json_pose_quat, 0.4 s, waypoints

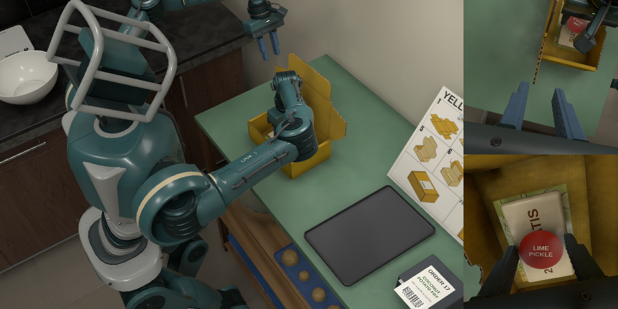R 504 34 55, -1 -1 -100, 100 4 -1, 58. L 568 203 230, 1 -32 -95, -100 -5 0, 30. Base. Camera -128 -897 1243, 29 61 -74, 85 -52 -10
{"right": {"position": [0.504, 0.034, 0.055], "rotation": [0.001, -0.694, -0.720, 0.007], "gripper": 0.058}, "left": {"position": [0.568, 0.203, 0.230], "rotation": [0.112, 0.714, -0.681, 0.115], "gripper": 0.030}, "base": [0.000, 0.000, 0.000]}

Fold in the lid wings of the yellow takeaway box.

{"right": {"position": [0.504, 0.037, 0.116], "rotation": [0.000, -0.694, -0.720, 0.002], "gripper": 0.020}, "left": {"position": [0.568, 0.203, 0.229]}}
